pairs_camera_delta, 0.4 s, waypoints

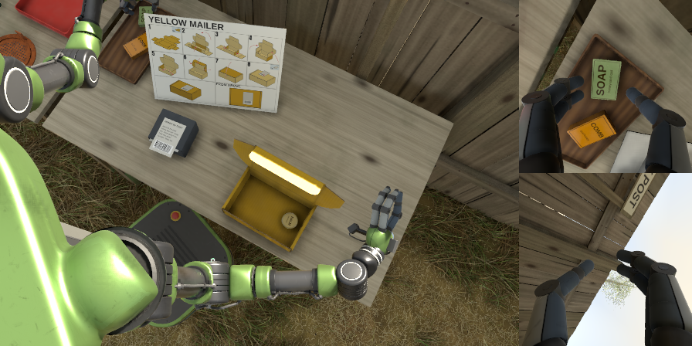R 337 57 1048, 33 -94 -1, -63 -21 -75, 32, tips 0 -25 145, 12 24 147, -12 23 146. L -407 -572 1463, -1 10 99, 100 -3 1, 61, tips 0 39 145, 12 -38 147, -12 -39 147. Base. Camera 2179, 0 -27 -96

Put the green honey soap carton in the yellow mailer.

R: position x=+0 y=+0 z=+0 grip=+1 thumb thumb_x=+0 thumb_y=+0 thumb_z=+0 index index_x=+0 index_y=+0 index_z=+0 middle middle_x=+0 middle_y=+0 middle_z=+0 | L: position x=-4 y=+8 z=+45 rotation rx=+0.1 ry=+0.0 rz=+0.1 grip=+1 thumb thumb_x=+0 thumb_y=+1 thumb_z=+0 index index_x=+0 index_y=-1 index_z=+0 middle middle_x=+0 middle_y=+0 middle_z=+0 | base forward=+0 left=+0 turn_left=+0.0
